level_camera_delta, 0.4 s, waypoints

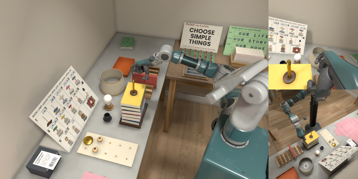R 12 800 938, -29 92 -25, -78 -7 63, 34, tips 16 14 110, 15 81 111, 6 43 75, -10 40 66, -21 39 59. Base. Camera 1054, -1 69 72, 100 1 0

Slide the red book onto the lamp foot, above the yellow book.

R500500500500500500562t501475515i508525513m500556551r500500500l500500500 B500500500
